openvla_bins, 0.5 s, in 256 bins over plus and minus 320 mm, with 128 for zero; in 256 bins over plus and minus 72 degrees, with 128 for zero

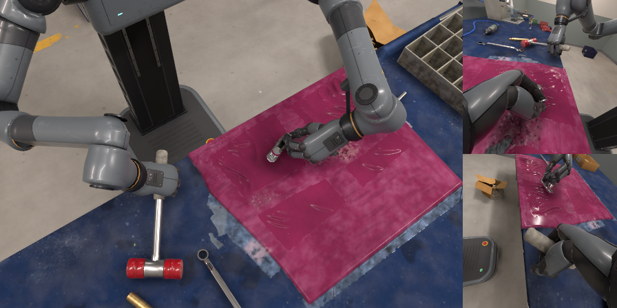R -167 58 917, -23 18 95, 97 12 21, 0, tips 15 23 125, 23 31 88, 6 48 115, -13 46 115. L 142 -39 939, -51 -12 85, 60 -76 25, 0, tips 17 -40 122, 24 -54 124, 6 -53 123, -14 -43 56. Camera 862, 0 -45 -89

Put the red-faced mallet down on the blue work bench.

131 128 128 114 138 121 0 128 128 128 128 130 130 128 130 131 128 130 130 128 128 128 128 128 128 0 128 128 128 128 128 128 128 128 128 128 128 128
